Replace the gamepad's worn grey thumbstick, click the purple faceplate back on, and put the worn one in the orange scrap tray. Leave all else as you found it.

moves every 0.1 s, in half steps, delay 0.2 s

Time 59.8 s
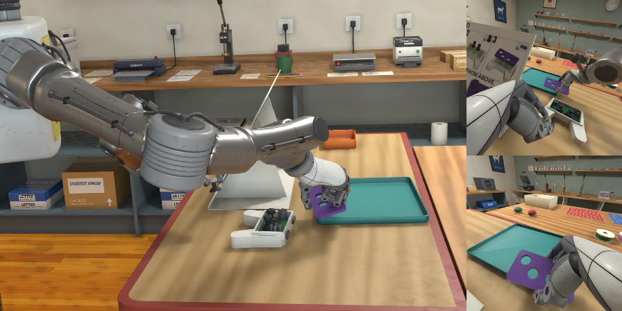C515 R541622602498587550600501503033t513515634i517581634m507548568r489547560e473563502 L481608606536572441414500448006t516465634i517436635m507451568r488454560e425616697

R408486462499526502500t501525496
R406496461500526500500t501525495
R409500463500526500500t501524495
R426506470499522502500t501524496
R452516482499514502500t501524496
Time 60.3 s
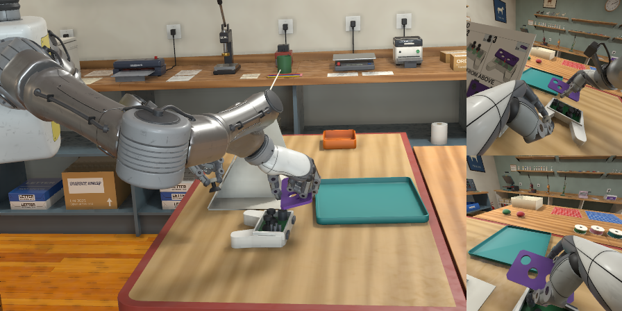C515 R523615593508586550599501484033t513515634i517581634m507548568r489547560e464560491 L481608606536572441414500448006t516465634i517436635m507451568r488454560e425616697

R474516492t501524496
R489510498t501525495
Rt501525495
Rt501524496i502483498
Rt501524496
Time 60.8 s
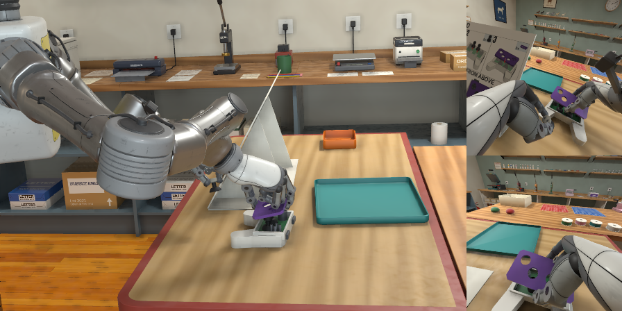C515 R512618588513586549596501473033t513515634i517581634m507548568r489547560e459562487 L481608606536572441414500448006t516465634i517436635m507451568r488454560e425616697

Rt501525495
Rt501525495
Rt500524495
Rt500524496
R507492507t500524496
R528484516t501524496
R553482529494492501500t501525495
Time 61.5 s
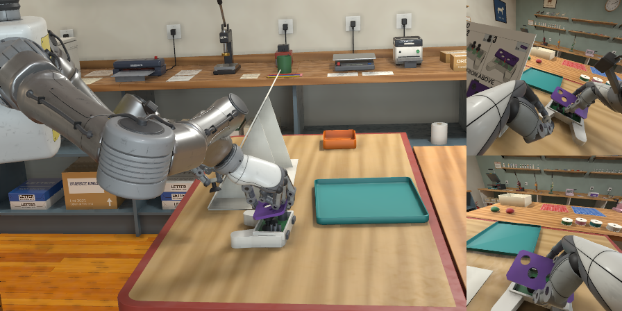C515 R512618588512587549596501473033t513515634i517581635m507548568r489547560e459561487 L481608606536572441414500448006t516465634i517436635m507451568r488454560e425616697

R572490539489480505500t501525495
R585496543487470505500t501524495
R586498544485468504500t501524496
R578502538486472503500t500524496
R562512533489476502500t501524496 Lt503487496i502511497
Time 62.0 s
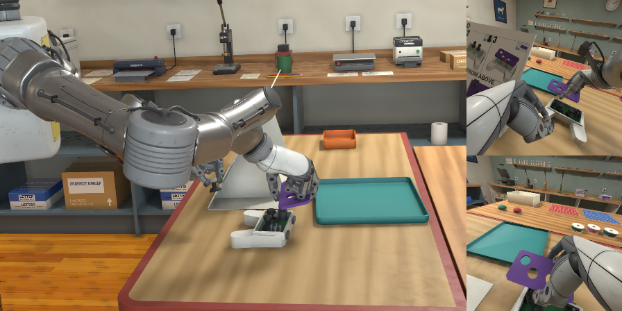C515 R527617596504590544599503485033t513515634i517581635m507548568r489547560e469560496 L481608606536572441415500448006t516465634i517436635m507451568r488454560e425616697

R541526521493484503500t501525495
R519540511497492501500t501525495
R505542503t501525495
R497534501t501524496
R496524502t501524496
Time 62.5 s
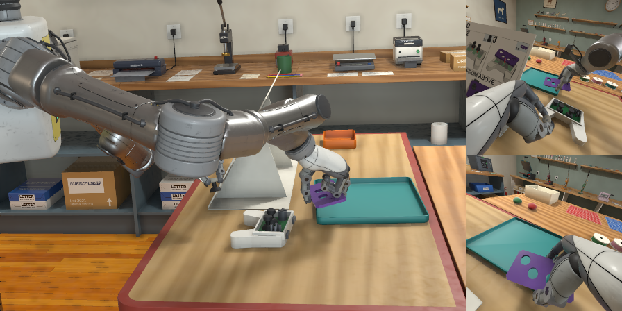C515 R541622602493593536600506503033t513515634i517581635m507548568r489547560e477561507 L481608606536572441414500448005t516464634i517435636m507451568r488454560e425616697

R496516502t501524496
R497512501t501524495
R498510499t501525495
R497508501t501525495
Rt501524496 Li502513496
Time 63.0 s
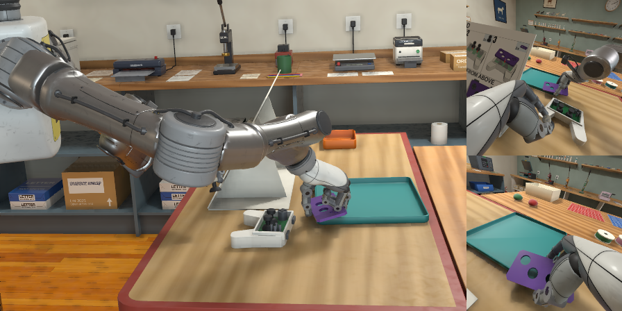C515 R541629602494593536600505503033t513515634i517581635m507548568r489547560e477565508 L481608606536572441414500448005t516464634i517435636m507451568r488454560e425616697

Rt501524496
Rt501524496
Rt501524495
Rt501525495
Rt501525495
Rt500513499i500491499
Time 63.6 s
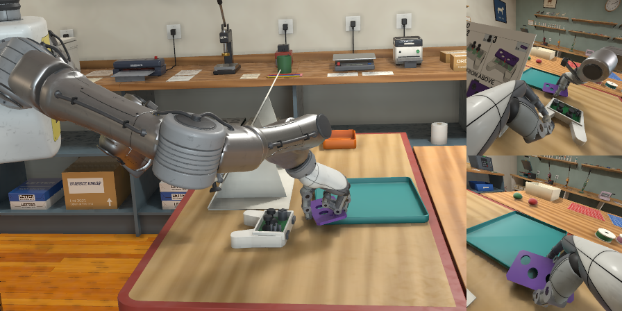C515 R541630602494593536600505503033t513515634i517581635m507548568r489547560e477565508 L481608606536572441414500448005t516464634i518435636m507451568r488454560e425616697

R499498502t500499500i500499500
Ri500501500
hold
Rt500501500i500501500
Rt500500499
Rt499496500i500504500m500500501
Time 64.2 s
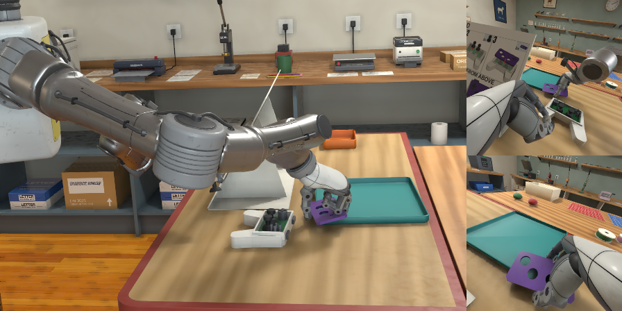C515 R542630602494593536600505503037t512512634i517583635m507548568r489547560e477565508 L481608606536572441414500448005t516464634i518435636m507451568r488454560e425616697

Rt499493500i500510500m500499506r500498505
R497498501t499491500i500513500r500497507
Rt499496500i499508500m500500507r500497507
Rt500499500m500500506r500499505
Rt500501500m500500505r500500504
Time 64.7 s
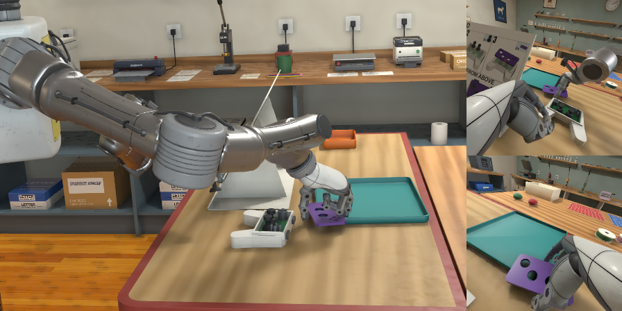C515 R542630602494593536600505503051t511504634i517595635m507547574r489544566e477565508 L481608606536572441414500448005t516464634i518435636m507451568r488454560e425616697

Rt500501500m500500503
hold
R499498502
Lt503488497
R502496501
R502496501 Lt503488497
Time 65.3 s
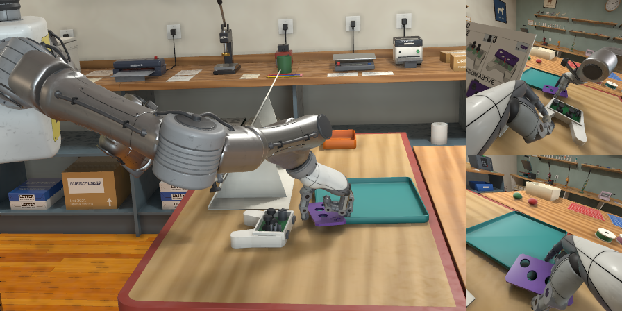C515 R542630602494593536600505503051t511505634i516597635m507547580r489544571e477566508 L481608606536572441414500448005t516464634i518435636m507451568r488454560e425616697

R501498503 Lt503488496
R501498503 Lt503488496i501513495
R502498501 Lt504488496
Lt504488497
R499498502504500498500 Lt504488496i502512496
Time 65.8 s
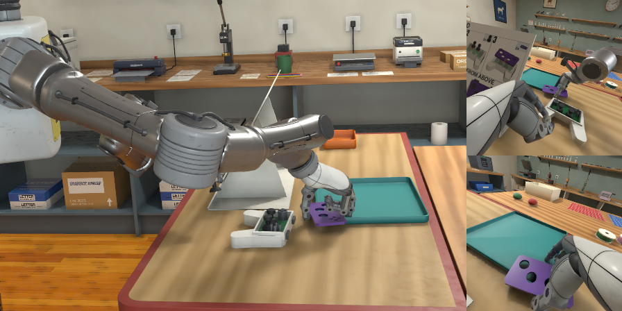C515 R543630602494593536600505503051t511505634i516597635m507547580r489544571e477565509 L481608606536572441414500448005t516465634i517435636m507451568r488454560e425616697

R496494499512500496500 Lt504488496
R492494497519500496500 Lt504488496
R489494498522502496500 Lt504488497
R491494499517502497500 Lt504488497
R494496501508500498500 Lt504488497
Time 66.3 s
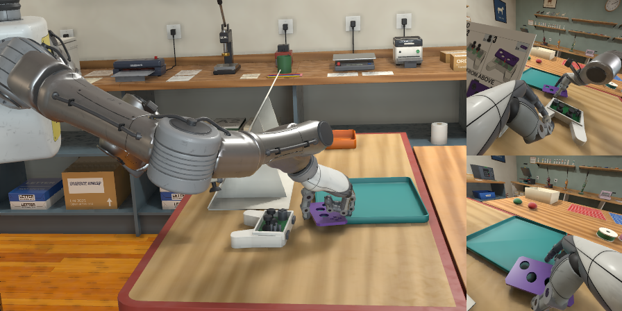C515 R542630602496589545600503503051t511505634i516597635m507547580r489544571e475567506 L481608606536572441414500448005t516465634i517435635m507451568r488454560e425616697

Lt504488496
Lt504488496
Lt504488496
Lt504488497
Lt504488497
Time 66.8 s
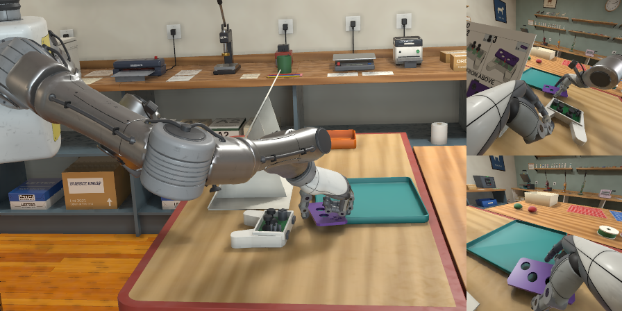C515 R542629602497587550600502503051t511505634i516597635m507547580r489544571e472568504 L481608606536572441414500448005t516465634i517435635m507451568r488454560e425616697

Lt504488497
Lt504488496
Rt500504500i500495500 Lt504488496
R499500502t501505500i501493500 Lt504488496
Rt501505500i501494500 Lt504488497
Rt501504500i500494500 Lt504488497
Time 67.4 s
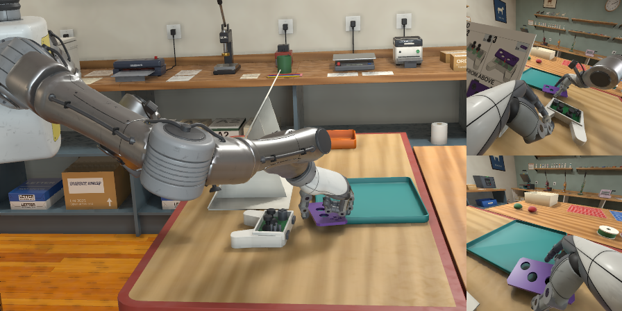C515 R542629602497587550600502503049t511506634i516595635m507547580r489544571e472568504 L481608606536572441414500448005t516465634i517435635m507451568r488454560e425616697

Rt501504500i500494500 Lt504488497
Rt500503500i500496500 Lt504488497
Rt501511500i501489500m500500498r500500498 Lt504488497
Rt501519498i502482498m500500496r500500497 Lt504488496
Rt501521498i502480498r500500497 Lt504488496
Rt501522498i501480497m500500497r500500497 Lt504488496
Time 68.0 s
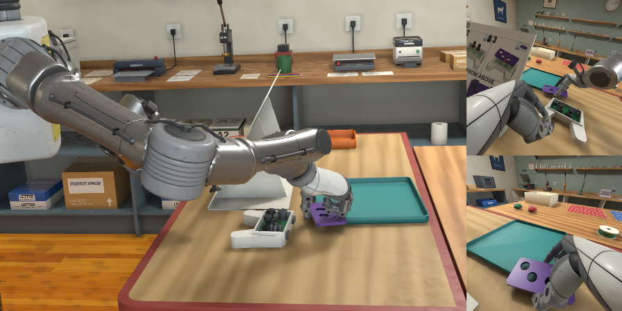C515 R542629602497587550600502503042t512510634i516588635m507547579r489544571e472568504 L481608606536572441414500448005t516465634i517435635m507451568r488454560e425616697

Rt501521498i501479497m500500497r500500497 Lt504488497
Rt501521498m500500497r500500497 Lt504488497
Rt501521498m500500497r500501497 Lt504488497
Rt501521498m500500497r500501497 Lt504488497
R496494502t501521498m500500497r500501497 Lt504488496
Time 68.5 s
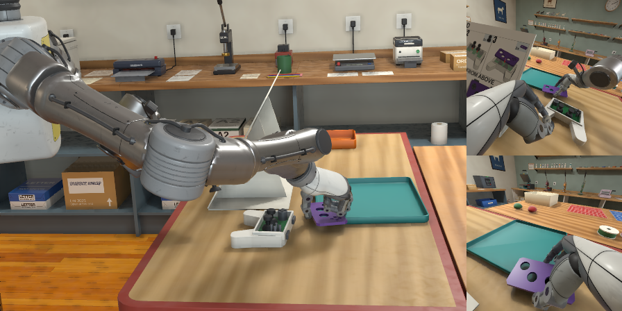C515 R542629602497587550600502503040t512511634i516587635m507547573r489544565e472568504 L481608606536572441414500448005t516465634i517435635m507451568r488454560e425616697

R496490502t501521497m500500497 Lt504488496
R497482501t501521497m500501497r500501498 Lt504488496
R497478501t501521498 Lt504488497
R499472502t501521498r500501499 Lt504488497
R499466502t501521498
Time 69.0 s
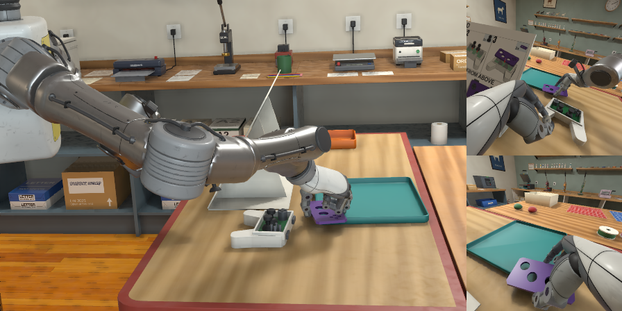C515 R542628602497587550600502503040t512511634i516587635m507548569r489545561e472567503 L481608606536572441414500448005t516465634i517435635m507451568r488454560e425616697

R497470501t501521498 Lt504488497
R496484502t501521498 Lt504488497
Rt501521498 Lt504488496
Rt501521498 Lt504488496
Rt501521498 Lt504488496
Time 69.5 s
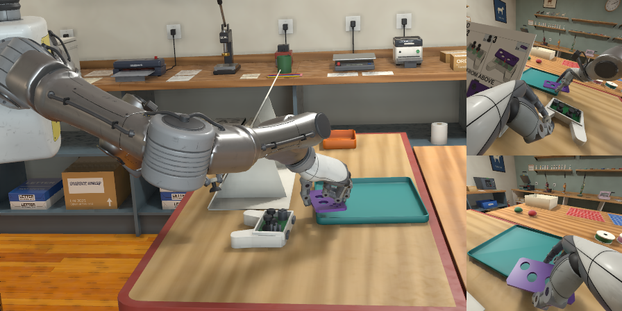C515 R542622602497587550600501503041t512511634i516587635m507548568r489546560e473564503 L481608606536572441414500448005t516465634i517435635m507451568r488454560e425616697

Rt501521498 Lt504488497
Rt501521498
R491488499t501521498
R481468492t501521498 Lt504488497
R462460484500504500500t501521498 Lt504488496
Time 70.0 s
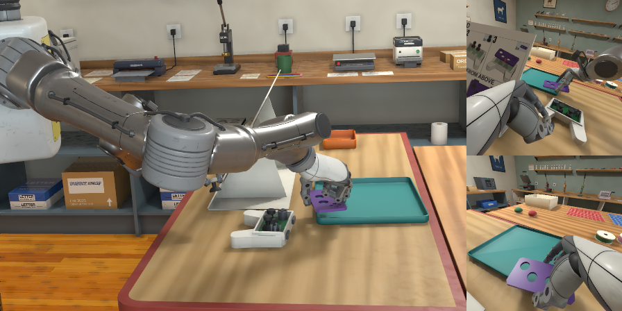C515 R542622602497587550600502503041t512511634i516587635m507548568r489546560e473564503 L481608606536572441414500448005t516465634i517435635m507451568r488454560e425616697

R442468475500514500500t500521498 Lt504488496
R429484469498520499500t500521498 Lt504488496
R423494467498524499500t500521497 Lt504488497
R423500467500526500500t500521497
R423502467500526500500t500521497
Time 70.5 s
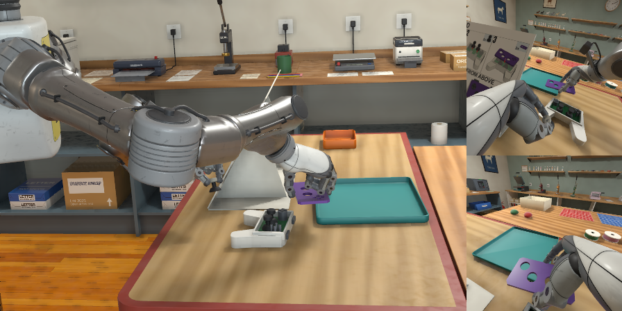C515 R532615597502587550600501495041t512511634i516587635m507548568r489546560e468560495 L481608606536572441414500448005t516465634i517435635m507451568r488454560e425616697

R432506471499522502500t500521498
R447510479497518501500t500521498
R466518486497512501500t500521498
R483524496t500521498
R493522500t500521498
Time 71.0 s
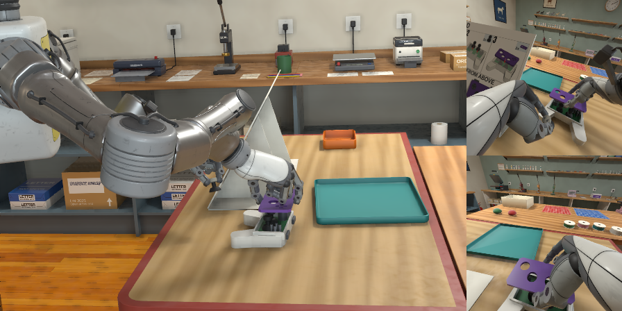C515 R515616589512587548597501474041t512511634i516587635m507548568r489546560e460562488 L481608606536572441414500448005t516465634i517435635m507451568r488454560e425616697

Rt500521498
Rt500521498
Rt500521497
Rt500521497
Rt500521497
Rt500521498
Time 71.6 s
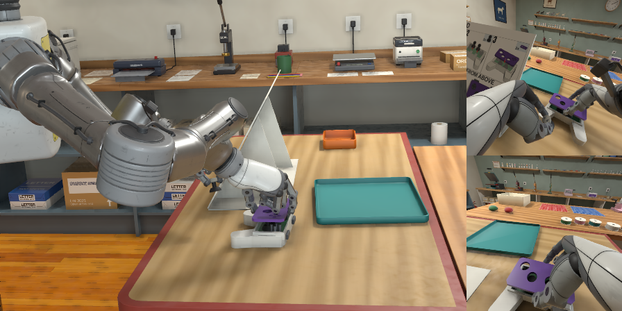C515 R513620588513587548596501472041t512511634i516587635m507548568r489546560e459564488 L481608606536572441414500448005t516465634i517435635m507451568r488454560e425616697

Rt500521498
Rt500521498
R498502503t500521498
R498506503t500521498
R499508502t500521498
R499508502t500521497
R497508501t499521497
R496508502t499521498
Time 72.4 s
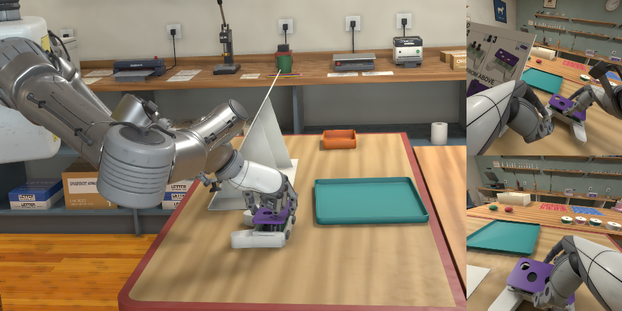C515 R513622588513587547596501472041t512511634i516587635m507548568r489546560e459565488 L481608606536572441414500448005t516465634i517435635m507451568r488454560e425616697

R496508502t499521498
R497508501t499521498
R497508501t499521497
R499506502t499521497
R499506502t499521497
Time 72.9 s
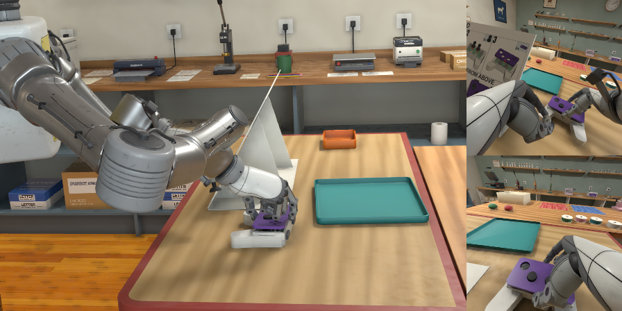C515 R513625588513587547596501472041t512511634i516587635m507548568r489546560e458567489 L481608606536572441414500448005t516465634i517435635m507451568r488454560e425616697

R499506502t499521498
R497508501t499521498
R497512501t499521498
R499512502500500500500t499521498
Rt499521498
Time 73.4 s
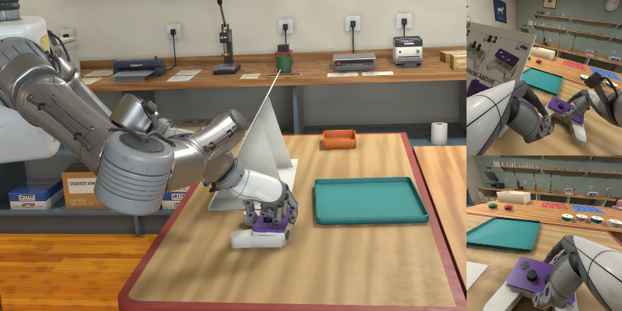C515 R513626588513587548596501472041t512511634i516587635m507548568r489546560e458568489 L481608606536572441414500448005t516465634i517435635m507451568r488454560e425615697

R499498502t499521498
Rt499521498
Rt499521498
Rt499521497i502480497
Rt499522497
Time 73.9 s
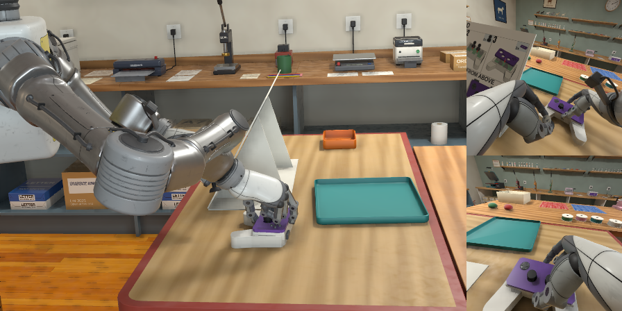C515 R513626588513587548596501472041t512511634i517587635m507548568r489546560e458568489 L481608606536572441414500448005t516465634i517435635m507451568r488454560e425616697

Rt499522497
Rt499514499i501487499
Rt500503500i500497500
Rt500499500i500501500
hold
Rt500499500
Ri500501500
Rt500497500i500503500
Rt499493500i500510500m500499505r500498504
Rt499493500m500499506r500497507
Rt499497500i499505500m500500506r500497507
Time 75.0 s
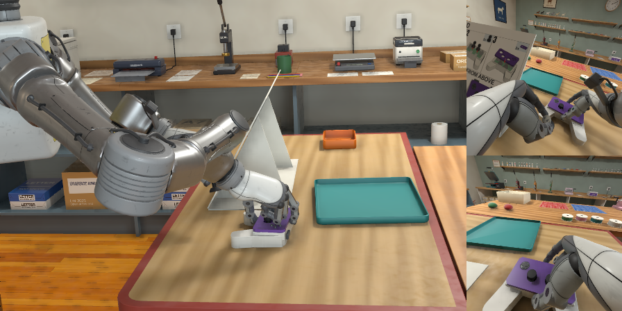C515 R513627588513587548596501472045t512508634i517590635m507548568r489546560e458568489 L481608606536572441414500448005t516465634i517435635m507451568r488454560e425616697

Rm500500507r500499506 L498492506500504500500
Rt500501500 L498472518500514500500
R497492501t500501500m500500504r500501503 L499450533503524499500
R497472501m500500502 L500436546503530499500e525448574
R494452491503500499500 L501428549502534501500e526436587
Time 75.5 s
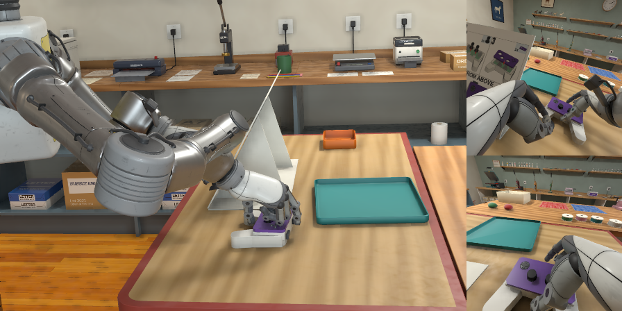C515 R513627588513587548596501472054t511503634i516599635m507547578r489543570e458568489 L481606607533572439412500452005t516465634i517435635m507451568r488454560e426614700

R487444465508496498500 L500426550502538501500
R478446437514494497500 L500428550504538501500
R473450419519494496500 L499434552504538501500
R471454415522492496500 L501442559503534499500
R472456416522492496500 L506450569500522500500e470478555
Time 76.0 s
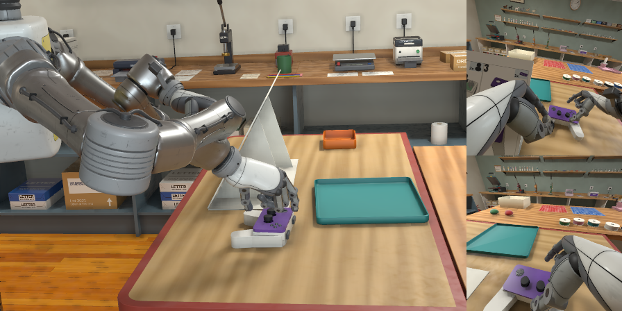C515 R511616582513584552597501474054t511503634i516598635m507547580r489544571e452556481 L481589619513574434402500481005t516465634i517435635m507451568r488454560e431598721

R473458419521492497500 L510456582500510500500e456572473
R474460420521494497500 L511472602500496500500e444624419
R477464427518494498500 L514488618500486500500e441588451
R481474446513496499500 L517500625502482501500e444530515
R485482468508496498500 L519502629502482501500e445500550
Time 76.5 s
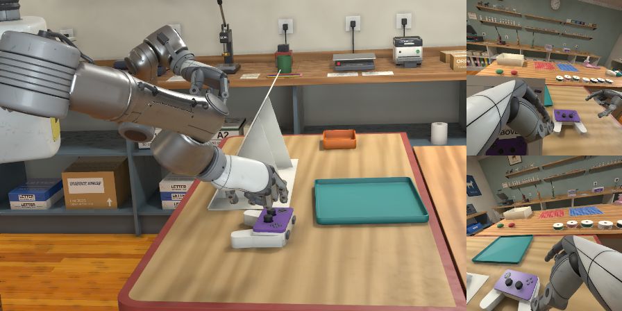C515 R504604560512572568598502480054t511503634i516598635m507547580r489544571e430525470 L482577638503575434400501497005t516465634i517435635m507451568r488454560e423603725

L521502630502484501500
L520502627500484500500
L520500624501484498500
R495498497 L518500623501482498500
L518500623500482500500
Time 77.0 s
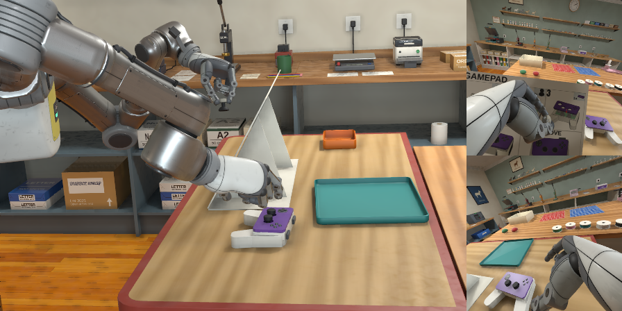C515 R502600553511567573599502483054t511503634i516598635m507547580r489544571e426512471 L488577671512575435402500483005t516465634i517435635m507451568r488454560e408605735

L518500623500484500500e465486530
L519502626502484501500e470486526
L520500624503482499500
L518500623501482498500
L518502623500482500500
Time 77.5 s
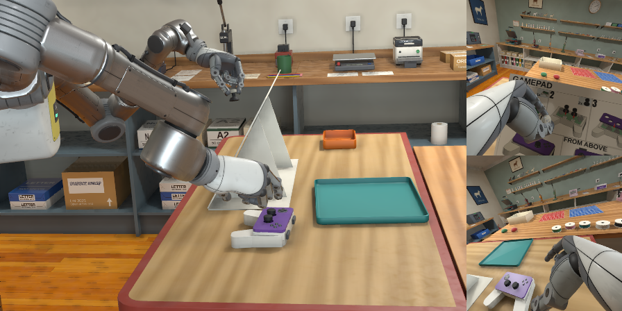C515 R502600553511567573599502483054t511503634i516598635m507547580r489544571e425512471 L494577704520575437405500469005t516465634i517435635m507451568r488454560e397601744

L519510622500484500500
L523518617503482499500
L522532604503478499500
L523544588502472501500
L523558573503466502500
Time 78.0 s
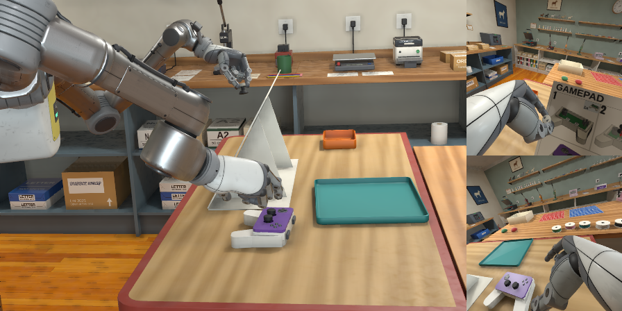C515 R502600553511567573599502483054t511503634i516598635m507547580r489544571e425512471 L500579736529575441410500455005t516465634i517435635m507451568r488454560e392596750

L523566562504462501500
L524576555504462501500
L524586547503462502500
L526586544505462503500
L523578537505466503500
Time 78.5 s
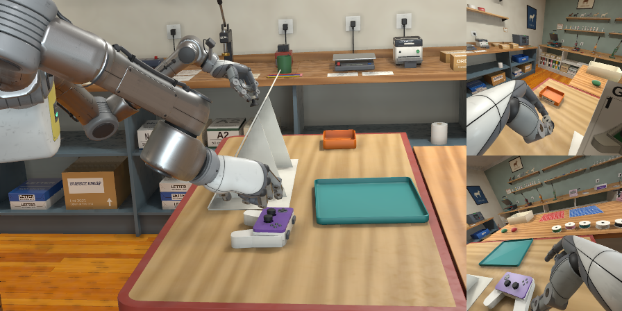C515 R502600553511567573599502483054t511503634i516598635m507547580r489544571e425512471 L507594756544577453427500432005t516465634i517435635m507451568r488454560e391601746

L518558527504474501500
L513540516503482499500
L506520506503490499500
hold
L499498497
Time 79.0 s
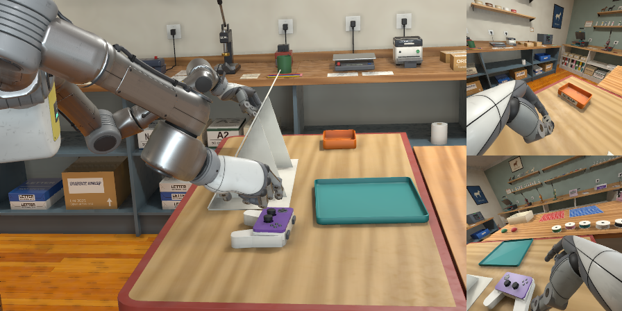C515 R502600553511567573599502483054t511503634i516598635m507547580r489544571e425512471 L513612766552579467446500416005t516465634i517435635m507451568r488454560e395609737

hold
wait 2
L498498499
hold
L498498499
hold
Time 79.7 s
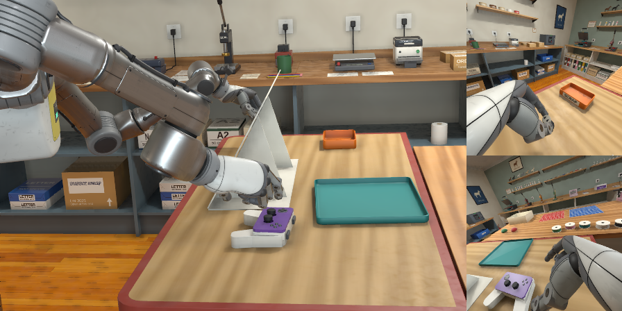C515 R502600553511567573599502483054t511503634i516598635m507547580r489544571e425512471 L513613766553579468448501415005t516465634i517435635m507451568r488454560e395609736

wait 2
B501504497
B505514489
B510526478
B515538468
B518548461
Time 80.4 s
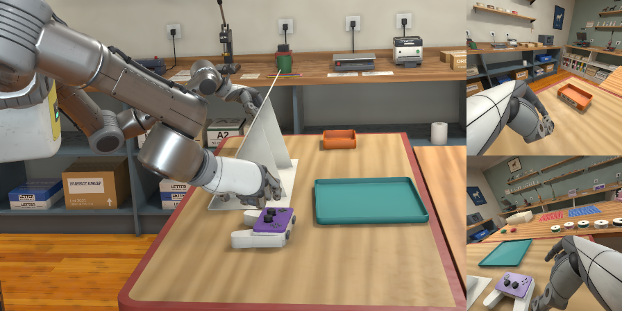C515 R501601553513567573598502481054t511503634i516598635m507547580r489544571e424512473 L517612766552579468446501416005t516465634i517435635m507451568r488454560e397609738

B521555455
B523559452
B524560450
B523558452
B521554455
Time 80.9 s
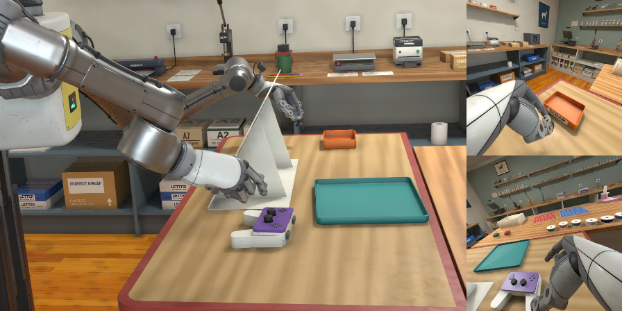C515 R495600562524567570594502466054t511503634i516598635m507547580r489544571e407512493 L544613770546579459433501425005t516465634i517435635m507451568r488454560e419609759

B518546462
B514536470
B510525480
B505512490
hold
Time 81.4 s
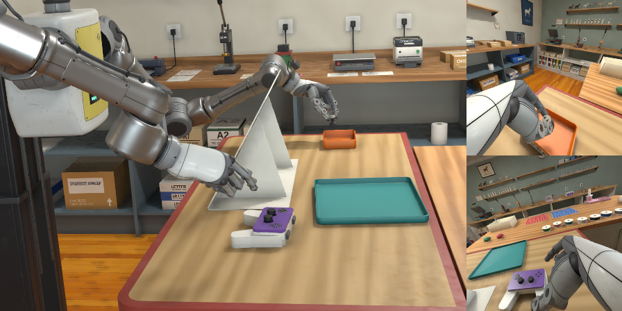C515 R491600571533568566588502453054t511503634i516598635m507547580r489544571e394512515 L569613770540579453424500435005t516465634i517435635m507451568r488454560e445609777

hold
hold
hold
hold
L506518499505500503500
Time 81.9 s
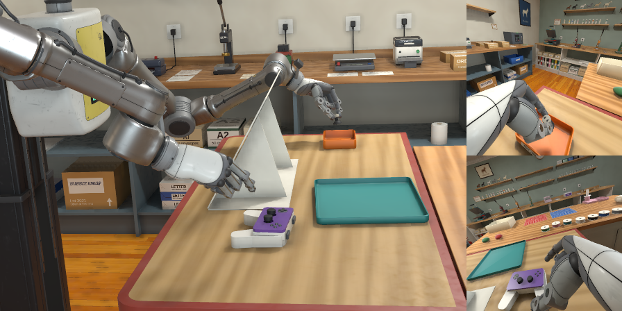C515 R491600570534567566588502452054t511503634i516598635m507547580r489544571e392512518 L570612769540579453423501436005t516465634i517435635m507451568r488454560e448609778

L509534494509500508500
L508544491509500508500
L506546494508500506500
L501540498
L499530502502500501500
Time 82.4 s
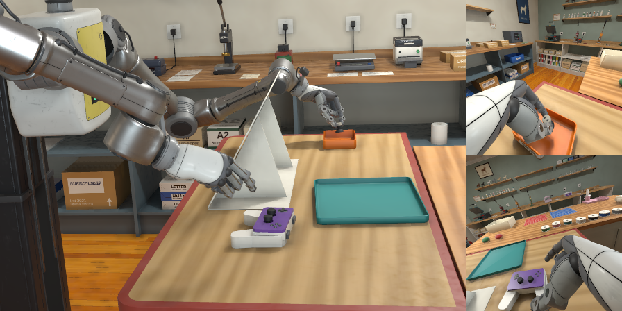C515 R491600570534567566588502452054t511503634i516598635m507547580r489544571e393512518 L572620768536583457423500436005t516465634i517435635m507451568r488454560e450610777

L497520501
L497516501
hold
hold
L499498502
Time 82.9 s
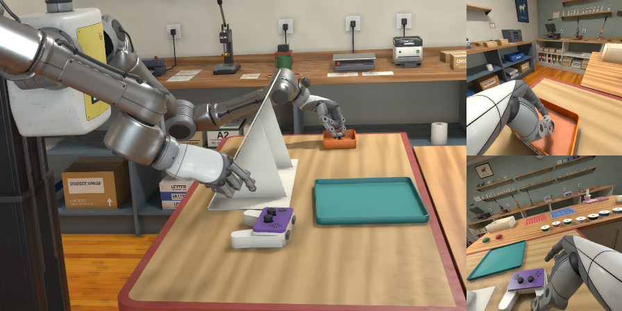C515 R491600570534567566588502453054t511503634i516598635m507547580r489544571e393512518 L572627768535584458423501436005t516465634i517435635m507451568r488454560e449611775

hold
Lt502491497i501509497
Lt501497499i500503499
Lt500501500i500499500
hold
Lt500501500i500499500
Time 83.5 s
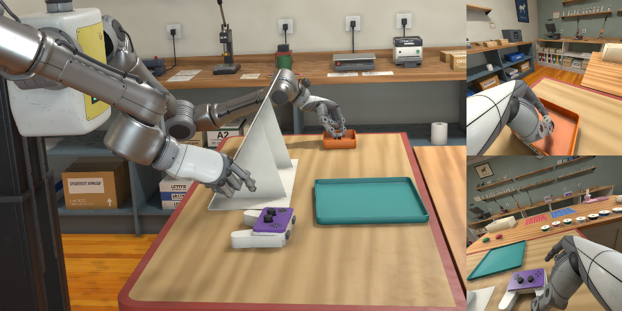C515 R491600570534567566588502453054t511503634i516598635m507547580r489544571e393512518 L572627768535584459423501436007t516466634i517435635m507451568r488454560e449612774

hold
Lt500503500i500497500
Lt499506500i500493500m500501503r500501503
Lt499507500i500492500m500502505r501502506
Lt499504500i499494500m500501508r501503507
Lm500500505r500501506
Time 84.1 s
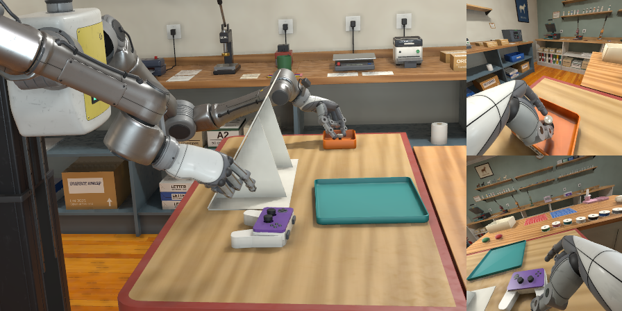C515 R491600570534567566588502453054t511503634i516598635m507547580r489544571e393512518 L572627768535584459423501436015t515471634i517429636m507452570r489455562e449612774

Lm500499504r500500505
L497494501m500500502r500500503
L497478501m500500502
L497456501m500500502
L492438509497500498500m500500502
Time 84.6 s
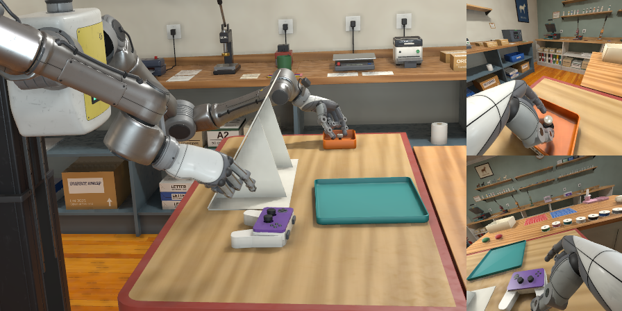C515 R491600570534567566588502453054t511503634i516598635m507547580r489544571e393512518 L572627768535584459423501436019t515474634i516424636m507453577r489457571e449611774

L483430518492500494500m500500502
L472432531485500490500m500500502
L464438546480502484500
L461444551476502482500
L462450549477500484500e459498532
